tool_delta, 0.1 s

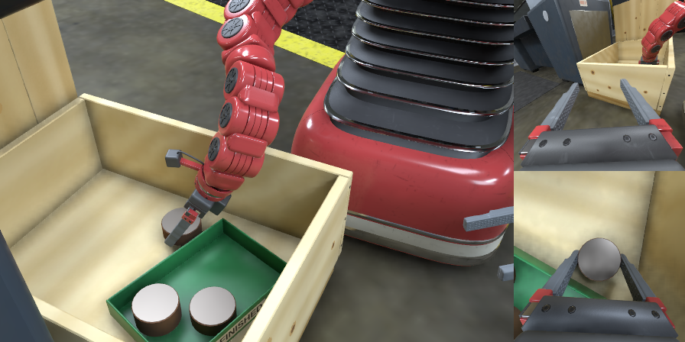R -152 691 676, -49 86 17, 32 0 95, 75. L 293 481 430, -98 12 -13, -12 9 99, 80. Camera 791, -1 64 77, 100 1 0

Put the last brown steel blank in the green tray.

R506501490500500500488 L500500500500500500500
